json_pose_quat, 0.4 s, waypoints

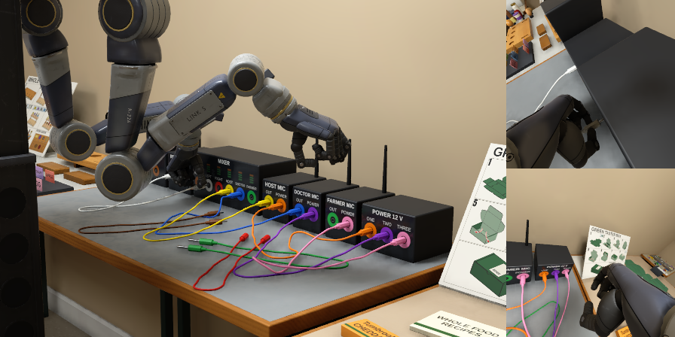R 358 -422 211, 24 4 -97, 71 -69 15, 12, tips 17 28 106, 17 66 107, 6 43 74, -10 40 66, -21 39 60. L 506 191 36, 20 -30 -93, -4 -95 30, 0, tips 18 -36 106, 19 -57 108, 7 -45 63, -10 -43 56, -22 -42 51. Base. Camera -671 -1445 504, 63 75 -20, 77 -64 0
{"right": {"position": [0.358, -0.422, 0.211], "rotation": [0.032, 0.911, 0.394, 0.120], "gripper": 0.012, "thumb": [0.017, 0.028, 0.106], "index": [0.017, 0.066, 0.107], "middle": [0.006, 0.043, 0.074], "ring": [-0.010, 0.040, 0.066], "little": [-0.021, 0.039, 0.060]}, "left": {"position": [0.506, 0.191, 0.036], "rotation": [0.151, 0.983, -0.005, 0.103], "gripper": 0.000, "thumb": [0.018, -0.036, 0.106], "index": [0.019, -0.057, 0.108], "middle": [0.007, -0.045, 0.063], "ring": [-0.010, -0.043, 0.056], "little": [-0.022, -0.042, 0.051]}, "base": [0.000, 0.000, 0.000]}

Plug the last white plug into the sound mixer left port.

{"right": {"little": [-0.022, 0.039, 0.059]}, "left": {"position": [0.519, 0.190, 0.037], "rotation": [0.148, 0.983, 0.031, 0.100], "thumb": [0.021, -0.058, 0.090], "index": [0.024, -0.034, 0.090], "middle": [0.007, -0.045, 0.062], "little": [-0.022, -0.042, 0.050]}}
